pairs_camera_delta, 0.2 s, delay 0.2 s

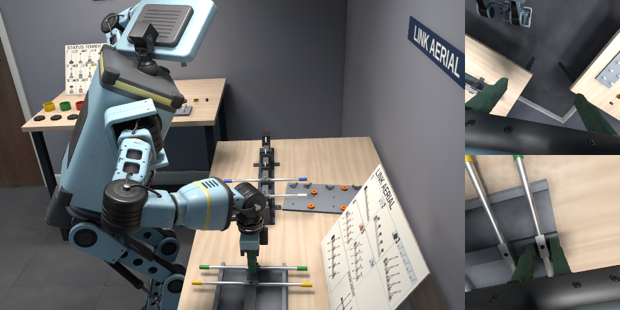R 54 296 1239, 7 89 46, 11 -46 88, 25. L -209 -387 1855, 7 89 46, -27 -43 86, 110. Base. Camera 1628, -7 -89 -46

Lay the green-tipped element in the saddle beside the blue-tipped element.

R: position x=+0 y=+0 z=+0 grip=-25 | L: position x=+0 y=+0 z=+0
